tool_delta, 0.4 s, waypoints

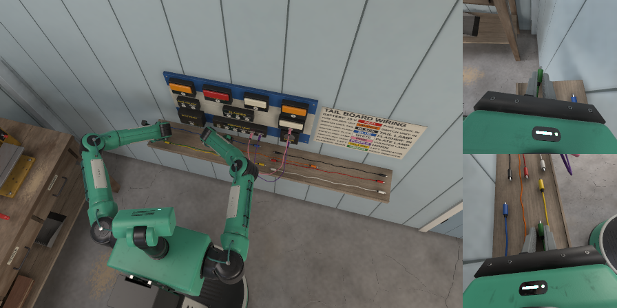R -100 1692 841, 68 71 -19, -28 1 -96, 17. L -597 1671 982, -63 70 34, 48 0 88, 11. Base. Camera 1713, -7 89 45, 100 8 0

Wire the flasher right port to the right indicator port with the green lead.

R496498503501501499500 L501500500500500500489 B500500500
